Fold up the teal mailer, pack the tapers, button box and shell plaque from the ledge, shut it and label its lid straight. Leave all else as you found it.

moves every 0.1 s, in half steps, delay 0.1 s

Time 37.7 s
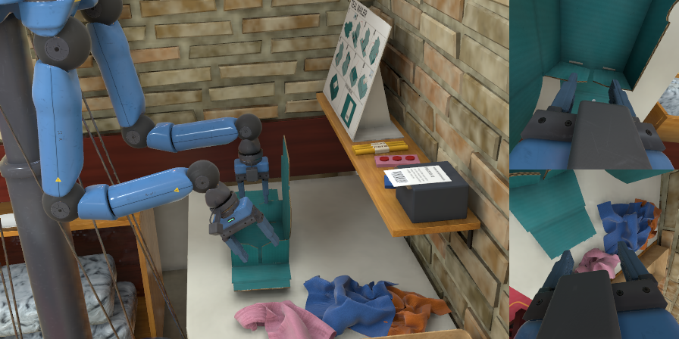C524 R488705582552586495585448489078e379662586 L483717676502600500400502497056e404662691

R512536449
R509546476496502502500
R505554491
R506552497
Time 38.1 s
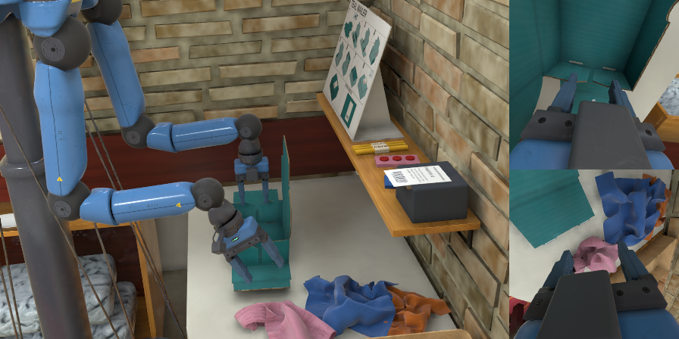C524 R489714574551586491585448489078e380662587 L483717676502600500400502497056e404662691

R503532500
R504512501
hold
hold
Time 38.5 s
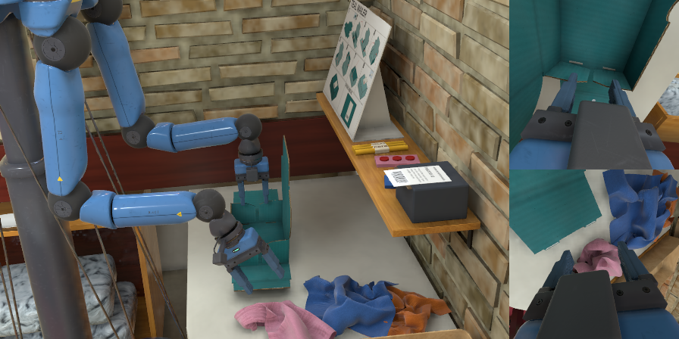C524 R489718574551586490585448489078e380662587 L483717676502600500400502497056e404662691

hold
hold
R506502500
R510502501
R509504503
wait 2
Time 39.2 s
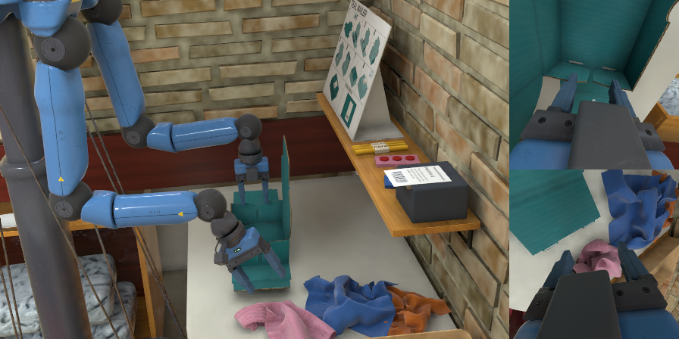C524 R490718574551586490585448489078e381663587 L483717676502600500400502497056e404662691

hold
R506520500
R506540500500502500500
R506546503
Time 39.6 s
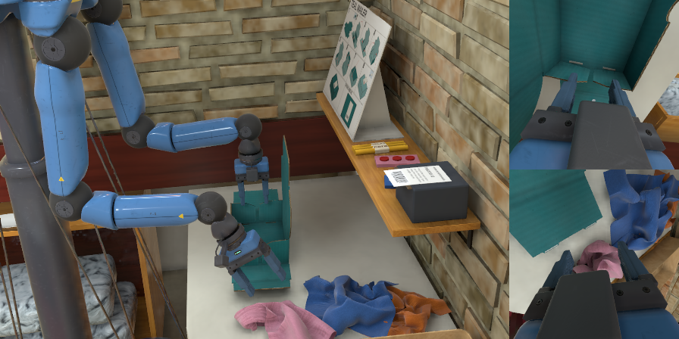C524 R490721574551586490585448489078e381663587 L483717676502600500400502497056e404662691

R505536507
R503508514 L501522501500500503500
R502480521
R503468530504496501500
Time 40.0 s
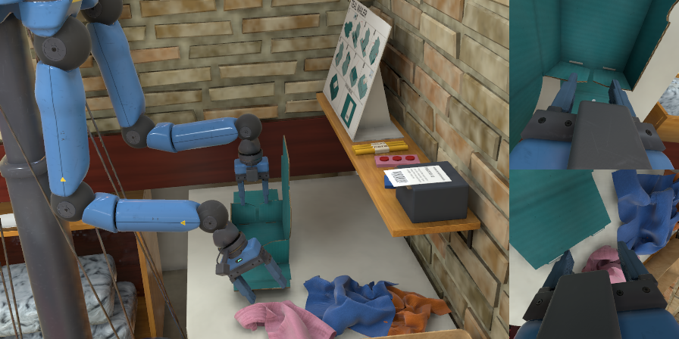C524 R490724577551585490585448489078e382663587 L483717676502600500400502497056e404662691

R501470537508494500500
R502482545513494498500 L500524500
R502498554514494499500 L496526499
R501518564513496501500 L493528499
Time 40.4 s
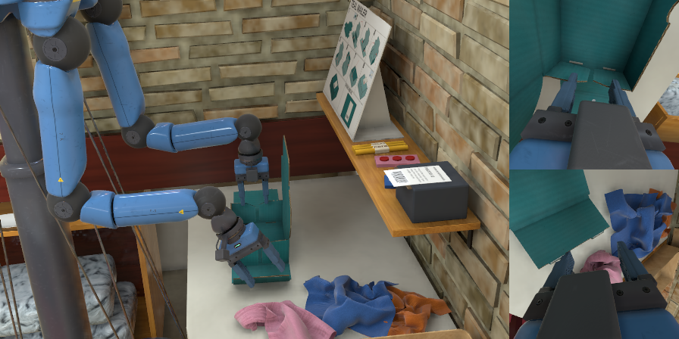C524 R490717584552585498585448490076e380662586 L483717676502600501400502497056e404662691

R503536568510498501500 L490532502
R501526552
R499516537
R498506526 L494530503
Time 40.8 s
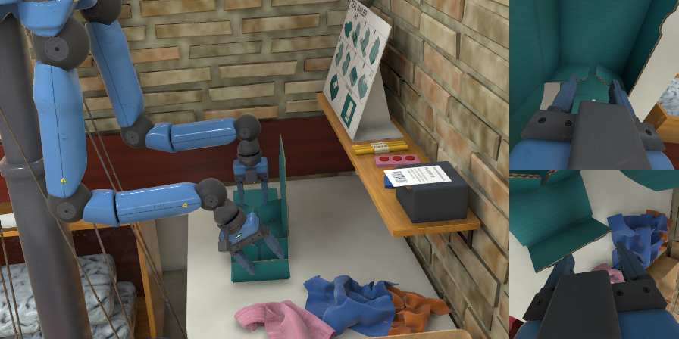C524 R490716594551586502585449490076e382662585 L482717675502600500400502498056e404662691

R498490520
R498474526
R500460535
R500460547
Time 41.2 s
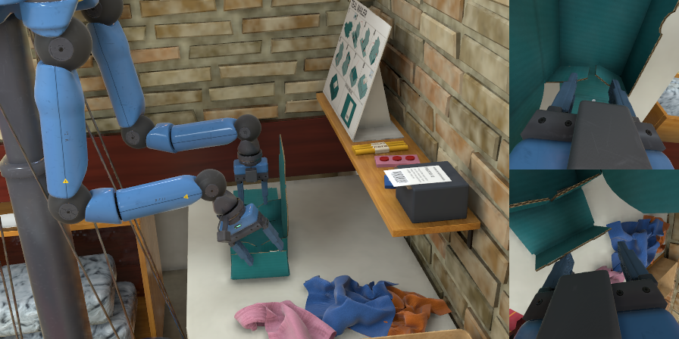C524 R490711600552586502585449489078e381663584 L482717675501600500400501498056e404662691

R502464557
R504474564
R504484566
R504496561506498500500
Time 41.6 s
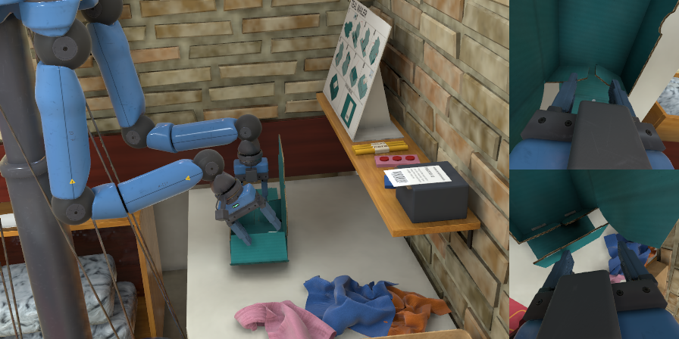C524 R489704612552585501585448489078e385663583 L482717675501600500400501498056e404662691

R503504552510496498500
R503512547503500500500
R503518544490506502500
R504524542483508503500
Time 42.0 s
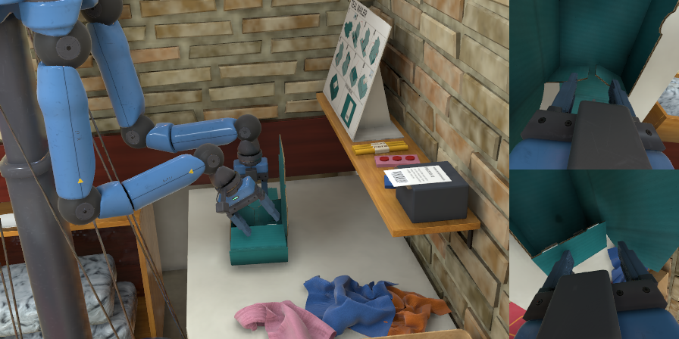C524 R489706623552585501585448489078e389663584 L482717675501600500400501498056e404662691

R504528539480510504500
R504532534480514504500
R504536528479514502500
R503536514479512502500
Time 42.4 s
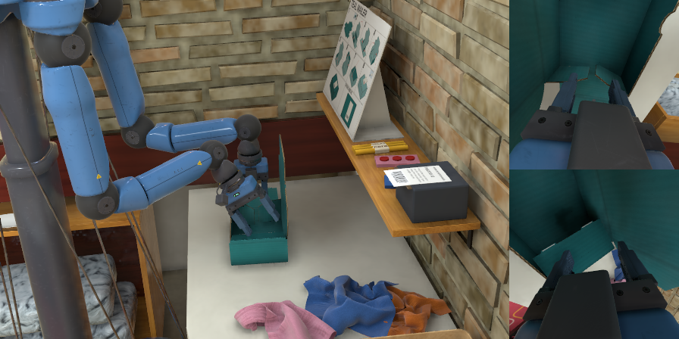C524 R489712630550585483585448489078e398663590 L482717675501600500400501498056e404662691

R504534501480512504500
R507530487485510505500
R509526478489508503500
R509520470493506502500
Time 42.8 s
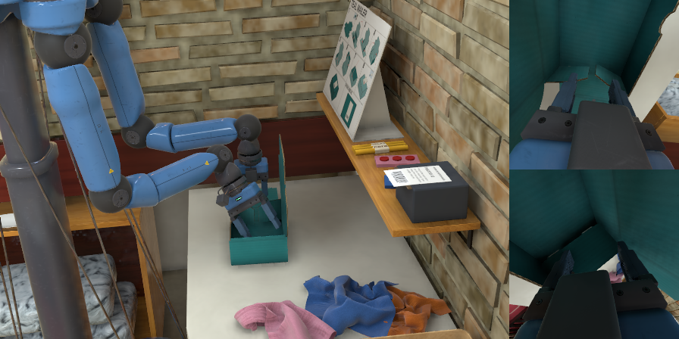C524 R490718628546583469585449488079e403662594 L482717675501600500400501498056e404662691

R509514464497504500500
R507516463
R502522466
R500534470
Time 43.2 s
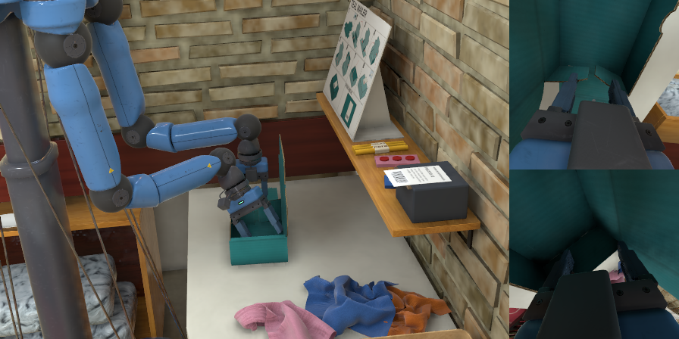C524 R490719626545584469584449485078e402663594 L482717676501600499400501497056e404662691

R502544474
R499546480
R501552479
R499550477
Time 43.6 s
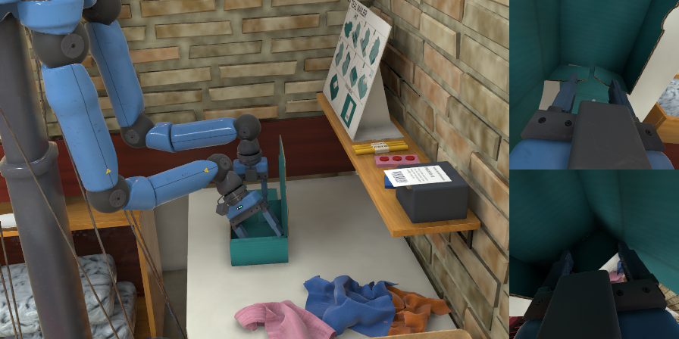C524 R491721625551580468581443488081e402662593 L482717676502600499400502497056e404662691

R499548477
hold
hold
R498530485499498518500
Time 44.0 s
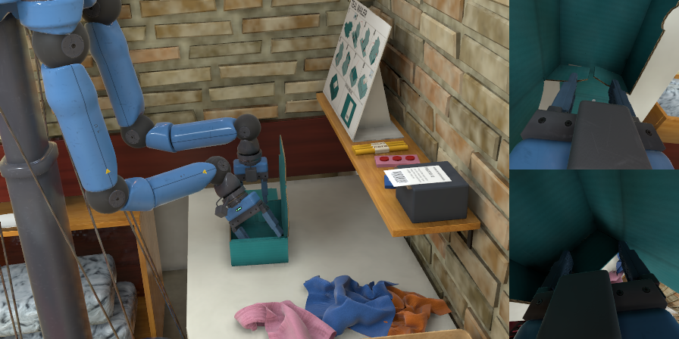C524 R491721625552579467580442488081e401663593 L482717676502600499400502497056e404662691

R498514490499496518500
R500500492501496517500 L492530503
R498490490 L490530502
R500490489
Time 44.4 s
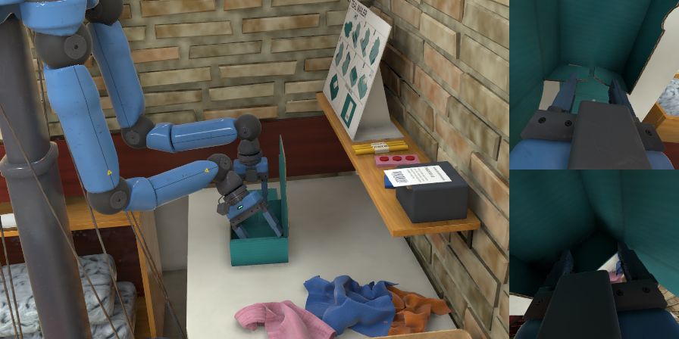C524 R490720625548582469584446489079e401663593 L482717676501600500400501497056e403663691

R502496489
R502500489
hold
hold
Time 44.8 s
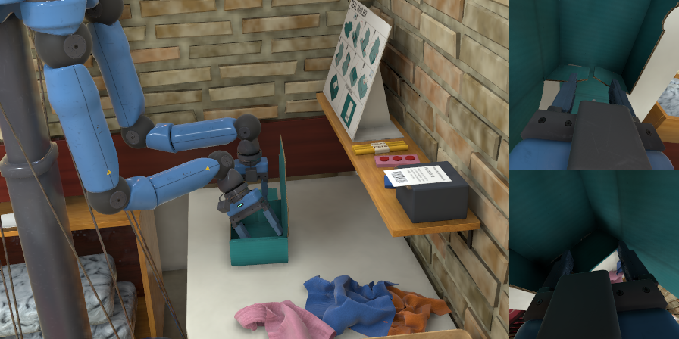C524 R490719625547583469585448488079e401663593 L482717676501600500400501497056e403662691

L486530503
L483530503
hold
hold
R503500497
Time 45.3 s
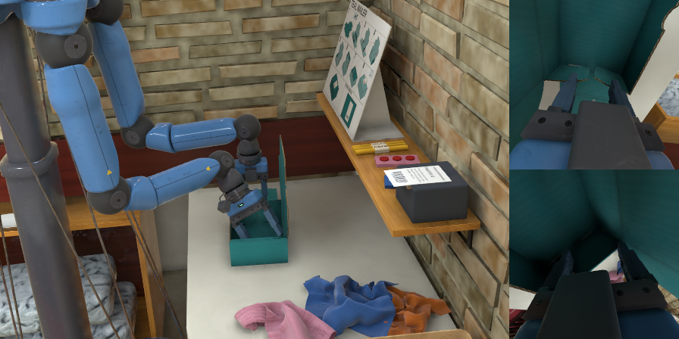C524 R490719624546583469585448488079e401663593 L482717676502600500400502497056e403662691

R501500501
R503500503
hold
hold
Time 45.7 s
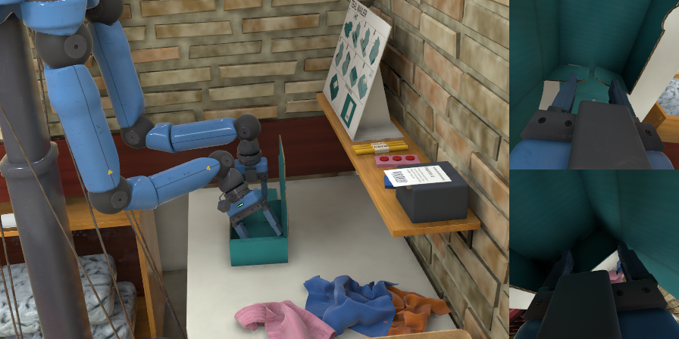C524 R490719625546583469585448489078e402663593 L482717676501600500400501497056e403662691

hold
L480530504
L476530502
R501500496
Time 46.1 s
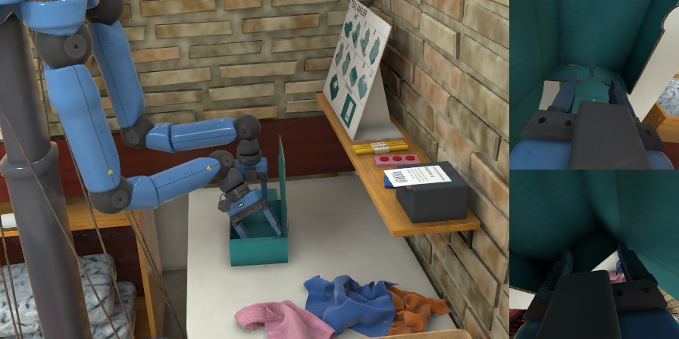C524 R490719625546583468585448489078e402663593 L481717675501600500400501497056e402663691

R500500492
R501502493
hold
hold
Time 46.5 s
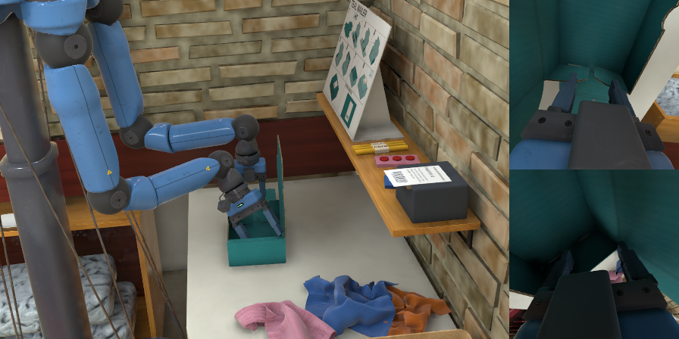C524 R490719624546583469585448489079e401663593 L481717675501600500400501497056e402663692

R496502496 L485530505500500508500
R491502495497500500500 L485530505502500513500
R491502495 L487530505502500510500
hold
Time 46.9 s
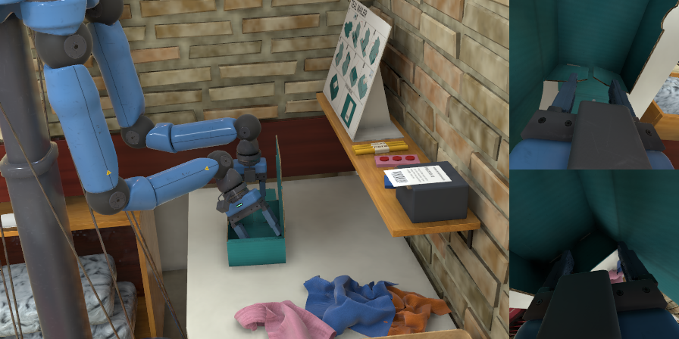C524 R489719624547583469585448488078e400663592 L480717675497600500400497497056e404662691

hold
hold
R500502492
R498504490
R500508489
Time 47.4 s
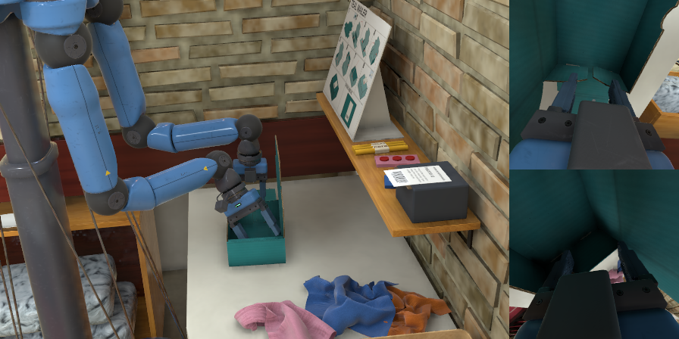C524 R489719624547583469585448488079e400663592 L480717675497600500400497497056e404662691

R500516489
R501528490 L492530503
R501538490 L493530505
R501542490 L496530504
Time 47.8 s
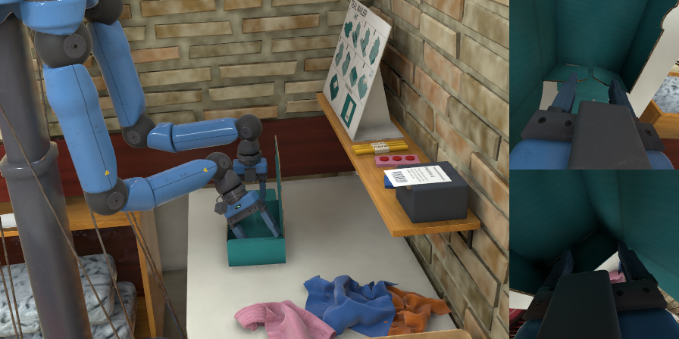C524 R489721624548582469584447488079e400663592 L480717675497600500400497497056e405662691

R500548489 L499530504
R500546489
hold
hold
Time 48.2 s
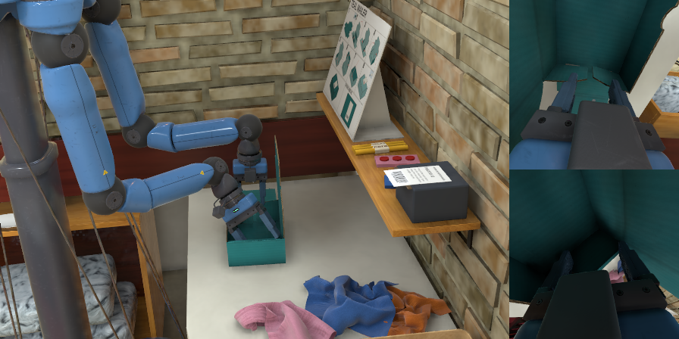C524 R489722624552579468581442489081e400663592 L480717675497600500400497497056e405662691

hold
R500524492 L496530504
R500508494 L494528503
R500494500 L492526503
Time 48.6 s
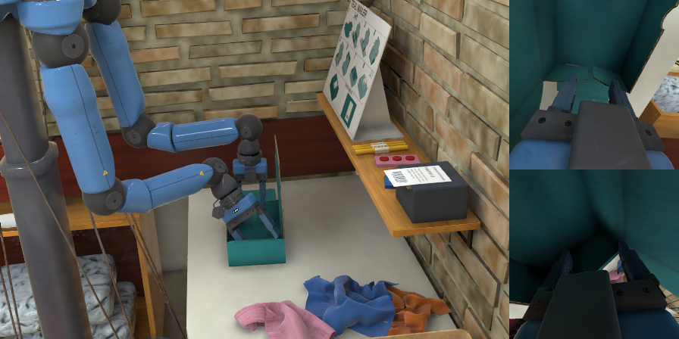C524 R489722624551580468582443489080e400663592 L480717675496600500400496497056e405662691

R500482508 L490522505
R501476517500498506500
R499482524500496503500 L492522503
R501492517500496503500
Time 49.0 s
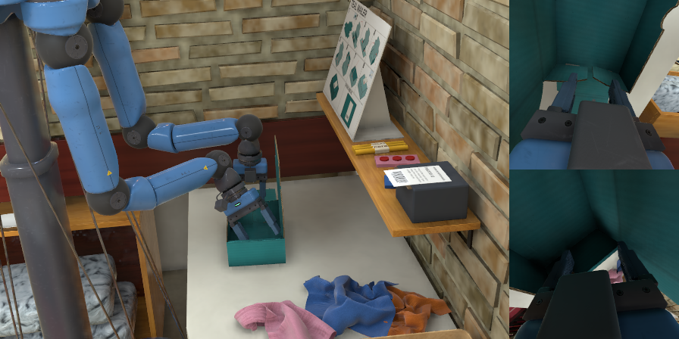C524 R489718626547582468584448490078e401663593 L480717675496600500400496497056e404662691

L492522503
hold
hold
hold
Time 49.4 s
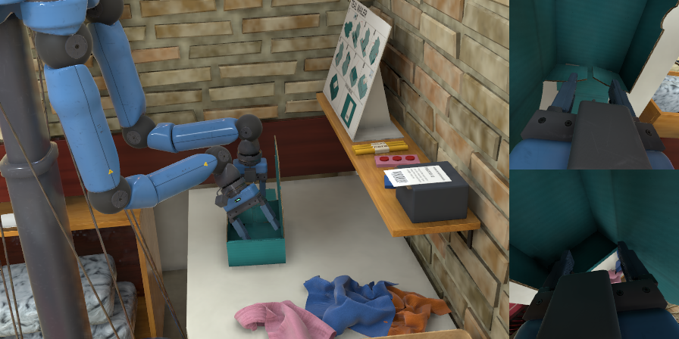C524 R489717628547583469585448491078e401663593 L480717675496600500400496497056e404662691

hold
R499502501
hold
hold
R501500501
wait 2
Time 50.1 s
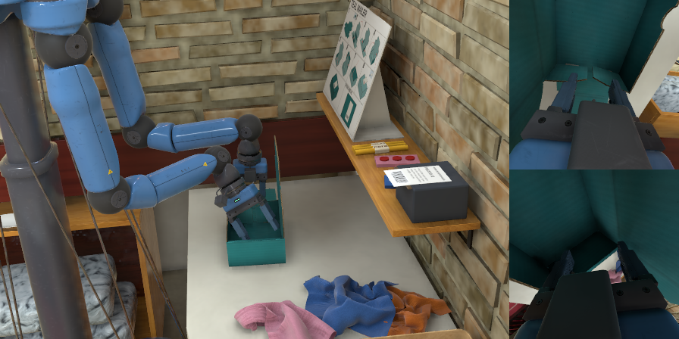C524 R488717628547583469585448491078e401663593 L480717675496600500400496497056e404662691

R500510503508494518492 L505506510500500497500
R500518503518486536500 L517490514501500493510
R500520503524482544500 L517474511501500493500
R497522500526482546500 L509462508500500494520
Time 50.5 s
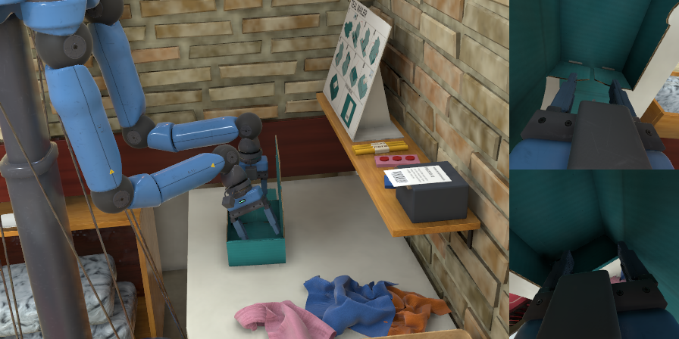C524 R488720628529594482595469494071e405662594 L482714678500600500400500497057e404662691

R496526499526482546500 L502470515500500494500
R496530499523484543500 L501480528501498490500
R497530500515490528500 L502486562503492479500
R497530500506496511500 L506488596506490467500
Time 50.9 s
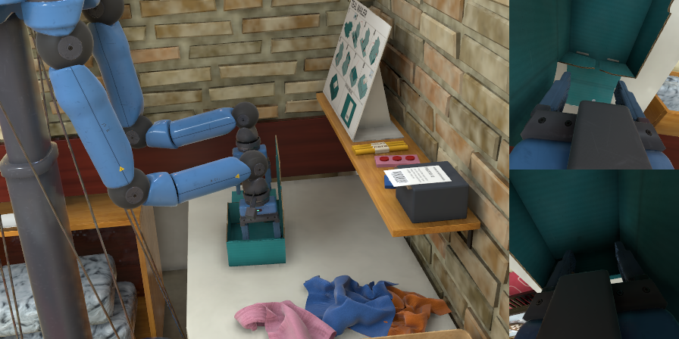C524 R488727628501600500600499502070e414660595 L483709685510600501401510494077e399663693

R497520500 L506488612507488463500
L504488616507488460500
L506488612507488460500
L505492603509488464500
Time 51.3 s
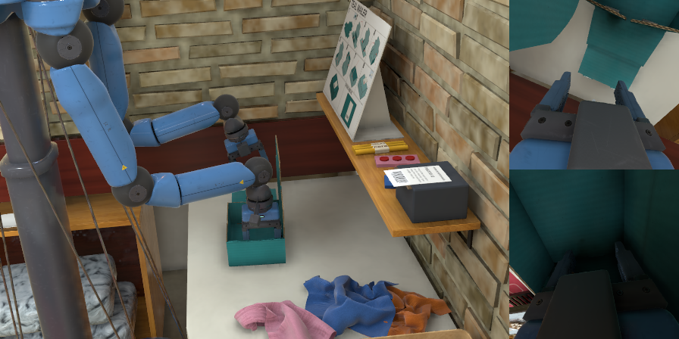C524 R487729628500600500600500503070e415660596 L484706710537593507408538487077e385663693

L506502576508492474500
L503516547505496483500
L502532524502498489500
L499542513
